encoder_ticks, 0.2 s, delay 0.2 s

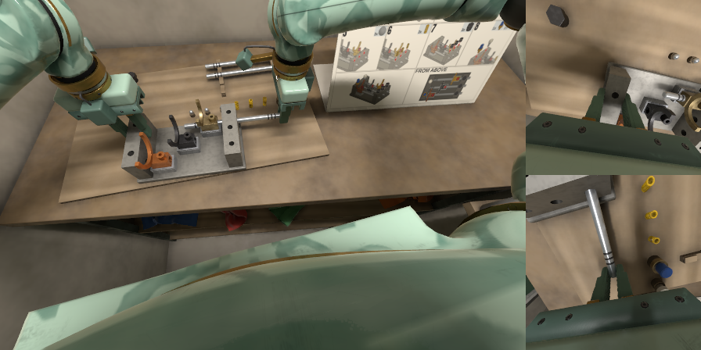R joints 109 38 -103 113 121 -94 19, 463 -143 890, 0 2 -100, 99 -11 0, 12. L joints 80 40 -63 111 131 -137 -69, 480 184 912, 0 0 -100, -11 -99 0, 30. Torso joints 243. Base. Camera 165 -15 1253, 39 -10 -91, -25 -97 0
3293,2481,874,3336,3419,974,2265,12,2962,2505,1335,3310,3534,487,1260,30,243,0,0,2048

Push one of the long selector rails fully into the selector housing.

3292,2378,878,3279,3429,981,2308,0,2964,2505,1333,3310,3536,486,1262,19,243,0,0,2048
